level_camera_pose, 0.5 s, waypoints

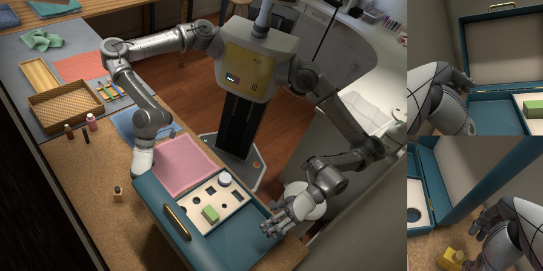R -105 884 517, 0 100 0, -12 0 -99, 42, tips 14 21 134, 26 80 136, 7 79 136, -11 44 71. L 315 864 404, -60 80 2, 48 34 81, 104, tips 9 10 133, 25 -112 135, 6 -113 135, -11 -113 131. Base. Camera 1016, 8 76 65, 99 -11 0
R474721379500600500488500401042t500500500i500500500m500500500r500500500 L579716351440580502548534581104t500500500i500500500m500500500r500500500 B500500500

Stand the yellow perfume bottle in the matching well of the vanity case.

R474726379500600500486500401037t500504499i499498500m500497499
